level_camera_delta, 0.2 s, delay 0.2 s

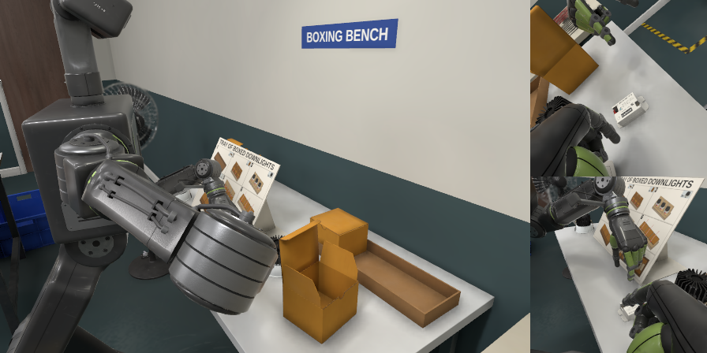R -140 503 707, -58 79 19, 21 -8 97, 72, tips 15 -12 123, 15 106 124, 6 43 74, -10 40 66, -22 39 60. L -144 560 933, -1 100 0, -54 -1 84, 36, tips 15 -12 124, 15 -82 125, 7 -43 74, -10 -40 66, -21 -39 59. Base. Camera 613, -1 36 93, 100 3 0

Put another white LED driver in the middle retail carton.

R509519574506560518499t500500500i500500500m500500500r500500500l500500500 L500500501500500500501t500500500i500499500m500500499l500500500 B500500500
